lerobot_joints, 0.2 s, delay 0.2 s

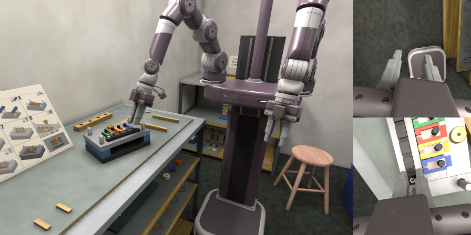R joints 26 33 11 111 35 3 -37, 473 -381 129, 36 -15 -92, -38 -92 -1, 15. L joints -7 23 9 124 11 11 -22, 424 134 149, 21 -6 -98, -32 -95 -1, 36. Torso joints 779. Base. Camera 1129 104 462, -85 -39 -36, -43 90 3
{"right_j1.pos": 25.6, "right_j2.pos": 32.5, "right_j3.pos": 11.2, "right_j4.pos": 111.2, "right_j5.pos": 34.7, "right_j6.pos": 2.6, "right_j7.pos": -37.4, "right_grip.pos": 15, "left_j1.pos": -7.2, "left_j2.pos": 23.4, "left_j3.pos": 9.4, "left_j4.pos": 123.8, "left_j5.pos": 11.3, "left_j6.pos": 10.9, "left_j7.pos": -22.2, "left_grip.pos": 39, "t1.pos": 778.5, "forward.pos": 0.0, "left.pos": 0.0, "turn_left.pos": 0.0}

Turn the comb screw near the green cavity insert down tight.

{"right_j1.pos": 33.4, "right_j2.pos": 11.2, "right_j3.pos": 27.2, "right_j4.pos": 113.0, "right_j5.pos": 38.7, "right_j6.pos": 12.9, "right_j7.pos": -59.1, "right_grip.pos": 58, "left_j1.pos": -7.2, "left_j2.pos": 23.4, "left_j3.pos": 9.4, "left_j4.pos": 123.8, "left_j5.pos": 11.3, "left_j6.pos": 10.9, "left_j7.pos": -22.2, "left_grip.pos": 39, "t1.pos": 778.5, "forward.pos": 0.0, "left.pos": 0.0, "turn_left.pos": 0.0}
